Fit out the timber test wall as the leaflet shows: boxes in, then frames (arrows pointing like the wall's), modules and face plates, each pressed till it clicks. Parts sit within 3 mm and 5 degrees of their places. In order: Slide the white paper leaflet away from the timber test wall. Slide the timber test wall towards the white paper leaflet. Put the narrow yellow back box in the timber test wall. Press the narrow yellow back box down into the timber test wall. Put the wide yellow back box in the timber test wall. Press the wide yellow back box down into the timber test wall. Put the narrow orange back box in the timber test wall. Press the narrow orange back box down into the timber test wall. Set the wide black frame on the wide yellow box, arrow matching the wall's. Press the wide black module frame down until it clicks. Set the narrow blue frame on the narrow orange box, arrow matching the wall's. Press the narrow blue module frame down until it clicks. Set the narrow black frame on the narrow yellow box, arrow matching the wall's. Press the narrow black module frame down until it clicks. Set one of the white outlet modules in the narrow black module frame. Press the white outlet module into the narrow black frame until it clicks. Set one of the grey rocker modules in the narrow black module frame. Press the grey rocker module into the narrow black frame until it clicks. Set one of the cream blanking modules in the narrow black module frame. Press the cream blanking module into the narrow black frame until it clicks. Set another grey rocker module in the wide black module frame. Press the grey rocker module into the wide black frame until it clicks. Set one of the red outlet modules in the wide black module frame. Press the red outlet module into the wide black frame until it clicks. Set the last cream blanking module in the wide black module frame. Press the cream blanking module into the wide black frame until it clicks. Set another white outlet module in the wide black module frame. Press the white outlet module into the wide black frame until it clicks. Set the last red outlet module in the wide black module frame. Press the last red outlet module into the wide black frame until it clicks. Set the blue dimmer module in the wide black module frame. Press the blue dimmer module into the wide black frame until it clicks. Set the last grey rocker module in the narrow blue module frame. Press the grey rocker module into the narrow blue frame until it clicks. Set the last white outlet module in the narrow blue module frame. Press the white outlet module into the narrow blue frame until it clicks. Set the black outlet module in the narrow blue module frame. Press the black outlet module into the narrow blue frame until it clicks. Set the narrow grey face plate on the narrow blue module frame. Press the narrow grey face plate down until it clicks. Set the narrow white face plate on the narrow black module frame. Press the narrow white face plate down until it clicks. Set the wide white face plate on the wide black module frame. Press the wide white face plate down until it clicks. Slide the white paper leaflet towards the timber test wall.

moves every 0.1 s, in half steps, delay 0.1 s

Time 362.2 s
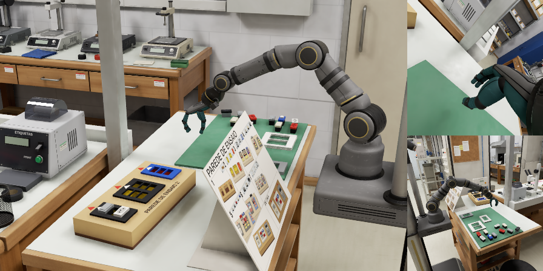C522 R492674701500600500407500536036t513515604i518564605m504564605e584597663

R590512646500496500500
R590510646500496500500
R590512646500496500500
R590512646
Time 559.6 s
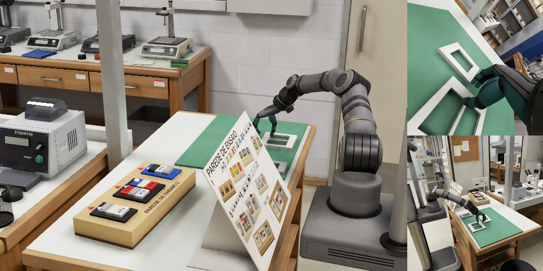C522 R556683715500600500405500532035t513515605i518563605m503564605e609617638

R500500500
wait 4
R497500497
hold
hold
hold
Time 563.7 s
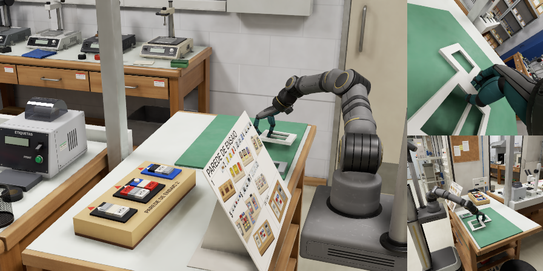C522 R554683713500600500405500532019t512523604i518555605m503555606e609615638

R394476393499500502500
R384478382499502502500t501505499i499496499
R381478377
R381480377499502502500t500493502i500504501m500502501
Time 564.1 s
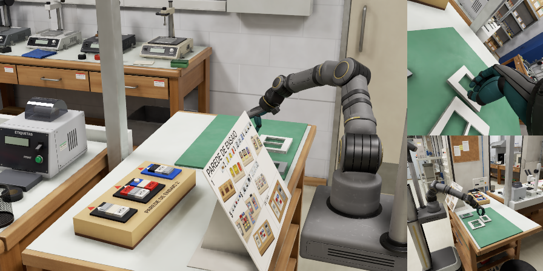C522 R536678696499600500405499533004t513533602i517550604m503551604e604602630

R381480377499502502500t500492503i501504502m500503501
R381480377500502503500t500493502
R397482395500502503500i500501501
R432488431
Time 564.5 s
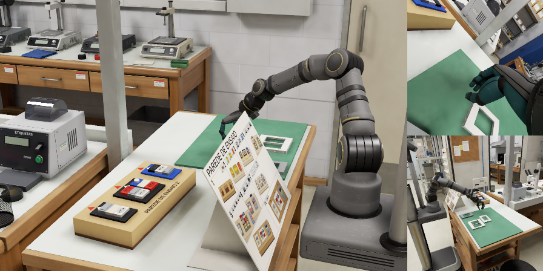C522 R517675676498600500406499534015t513526604i518553605m503553605e594594622

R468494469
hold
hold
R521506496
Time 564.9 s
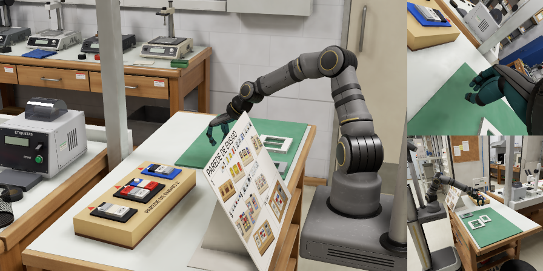C522 R510674670498600500406498534015t513525604i518553606m503553605e592593620

R547514490t500497500i500503500m500503500
R588524481500498497500t500492500i500508500m500508500
R616532476500496497500t500490500i500509500m500510500
R625534473i500507500m500507500
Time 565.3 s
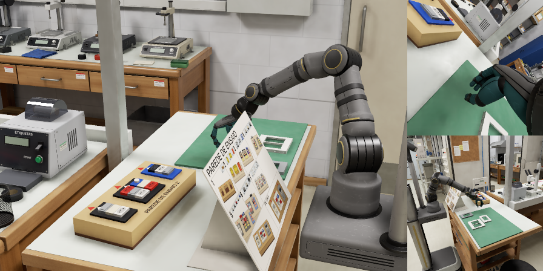C522 R519676668498600500406498534025t513521604i518558606m503558605e599591618

R615534473500496497500t500496500
R589528480
R561522485
R538514492
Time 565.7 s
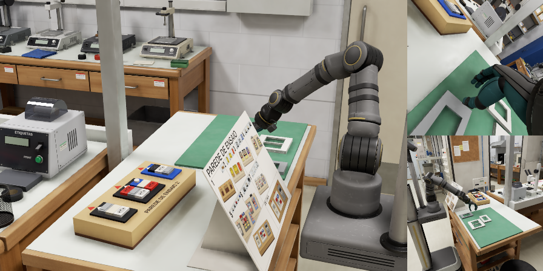C522 R537682664499600500405499532035t513515604i518563606m503563605e611589615

R521510496
hold
hold
R500500500
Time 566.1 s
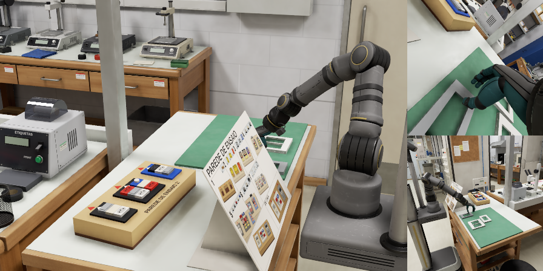C522 R540683663499600500405499532036t513515604i518563606m503563605e613590615

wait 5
R500500503
hold
hold
hold
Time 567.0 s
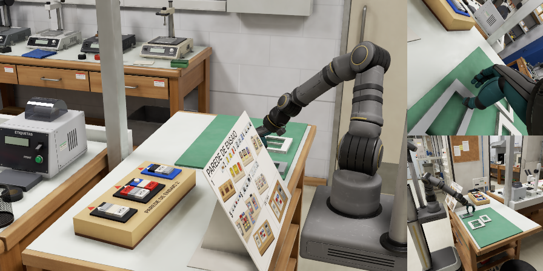C522 R541683663500600500405500532036t513515604i518563606m503563605e613590615

hold
R498508499
R497516497500500497500
R497526497
R497530497
R498528499
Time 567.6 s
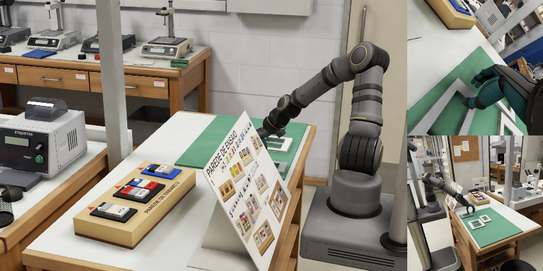C522 R540686663501600500405501532036t513515604i518563606m503563605e612591617

R500522500t500503500i500496500m500497500
R500514500t500509500i500494500m500492500
R499508502t500505500i500494500m500495500
R497504500t500504500i500494500m500495500
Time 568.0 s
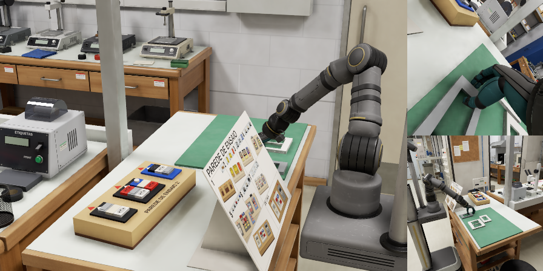C522 R540689663501600500405501532029t513518604i518560606m503560605e612592619

Rt500504500i500495500m500496500
R500502500
Rt500502500i500496499m500499500
Rt501509497i500491497m501497498
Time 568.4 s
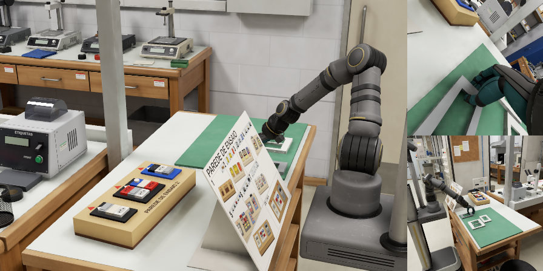C522 R540689663500600500405500532021t513522605i518557606m503556606e611592619

Rt501515495i499487496m501494498
Rt502518494i499487496m500494497
Ri499487496m500493498
R500496500
R500488500
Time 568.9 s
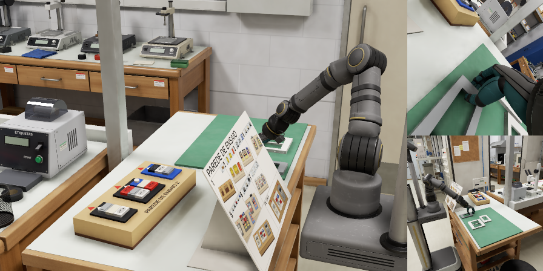C522 R540690663500600500405500532018t513524604i517555605m503555605e612592619

R500480500
R499476502
R497480500
hold
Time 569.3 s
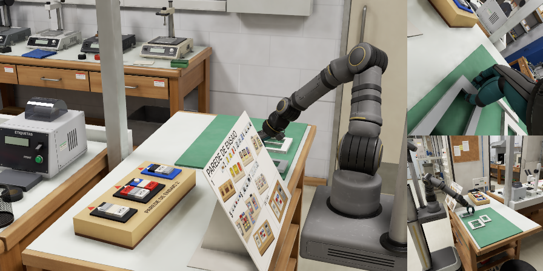C522 R540687663501600500405501532018t513523604i517554605m503554605e612591617

hold
R500500500
R500500500
hold
R488494498
R470484496
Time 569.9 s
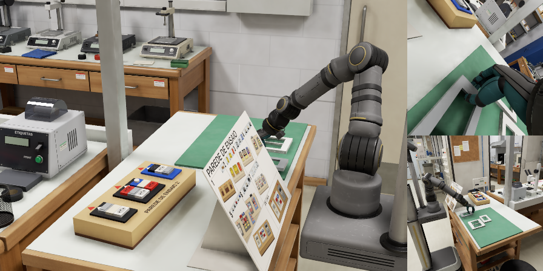C522 R540686663501600500405501532018t513523604i517554605m503554605e611590616

R435476494502500501500
R398472489
R366470481503502503500
R345468474504502501500t500518494i500488496
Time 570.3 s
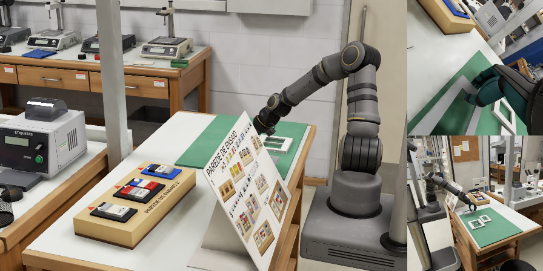C522 R527682661500600500405500532018t513523604i517554605m503554605e602589616

R336466469506504502500
R335462465507504504500
R337460460507504504500
R339458454507504504500
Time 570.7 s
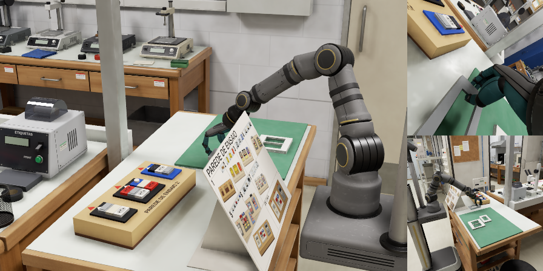C522 R504677657500600503406499534018t512523604i518554605m503555605e588590614

R341456445507504504500
R343454439510504503500
R349456428510506503500
R357464416512506505500
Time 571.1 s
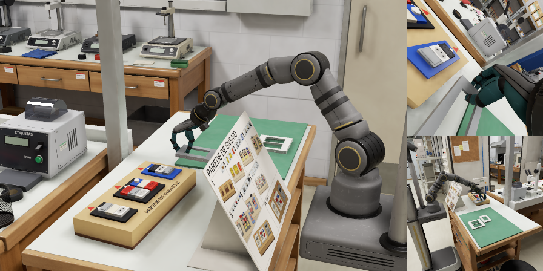C522 R478670649498600507407496536018t512523604i518554605m504555605e571593607

R375478413
R399492415507504504500t503518494
R432508434506502502500
R460522457
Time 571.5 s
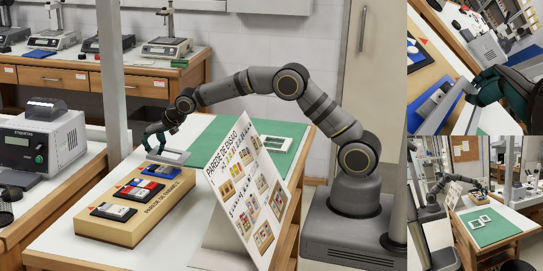C522 R457667634497599512408493538018t513523604i518554605m504555605e555601596

R482528480
R492524494
R498516499
hold
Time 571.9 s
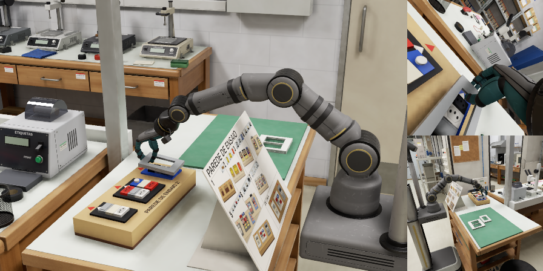C522 R455671632497599513408492538018t513523604i518554605m504555605e552603594

hold
R502500501
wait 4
R503498503
hold
hold
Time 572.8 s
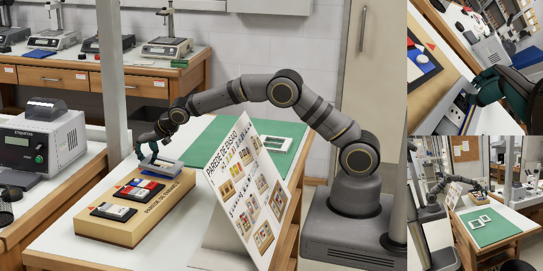C522 R455672632497599513408492538018t513523604i518554605m504555605e552603594

hold
R499504502502502501500
R499508502504504501500
R499512502
R500512500
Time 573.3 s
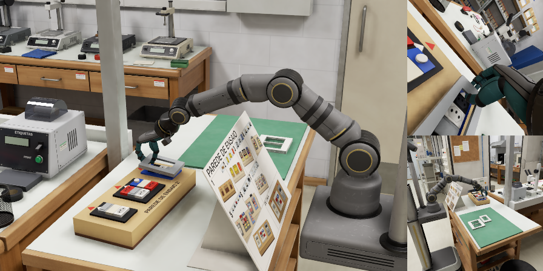C522 R455672632496599514408491539018t513523604i518554605m504555605e552603593

R502510501
R500508500
R500506503
R498502506
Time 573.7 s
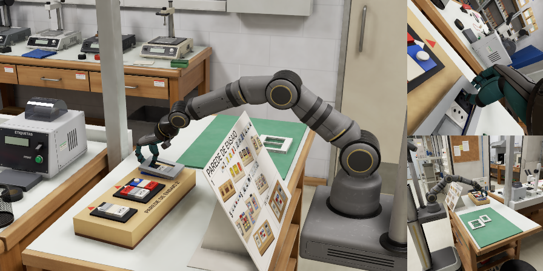C522 R455674632496599515409491539018t513523604i518554605m504555605e551603593

R499502507497500500500
R499502507496500502500
R501502506492500504500
R501502506491500505500
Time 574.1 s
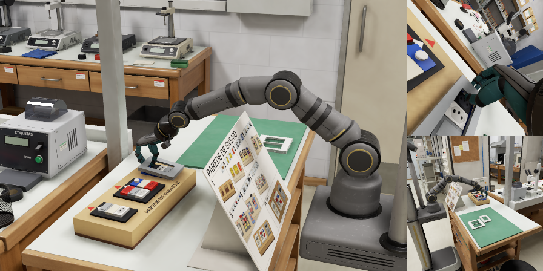C522 R454674632496599513409491539018t513523604i518554605m504554605e551604594

R501504506489500504500
R502504504489500504500
hold
hold
